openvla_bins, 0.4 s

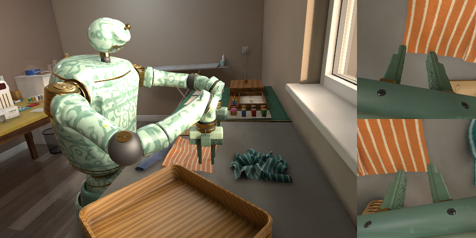R 99 145 816, 6 93 37, 99 0 -16, 32. L 159 66 1034, 5 95 30, -93 -7 36, 32. Base. Camera 454, -8 -94 -33

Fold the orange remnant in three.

129 131 129 127 129 128 75 129 130 129 128 126 128 73 128 128 128
